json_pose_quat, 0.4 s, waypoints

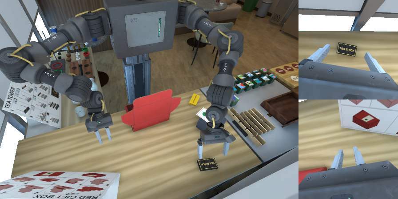R 514 -342 121, 47 2 -88, 3 -100 0, 32. L 743 106 103, 47 -11 -87, -22 -98 0, 109. Base. Camera 906 -267 787, -63 23 -74, 34 94 1
{"right": {"position": [0.514, -0.342, 0.121], "rotation": [0.004, -0.971, -0.016, -0.240], "gripper": 0.032}, "left": {"position": [0.743, 0.106, 0.103], "rotation": [0.027, 0.962, -0.108, 0.249], "gripper": 0.109}, "base": [0.000, 0.000, 0.000]}

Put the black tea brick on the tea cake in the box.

{"left": {"position": [0.749, 0.100, 0.055], "rotation": [0.028, 0.959, -0.106, 0.261]}}
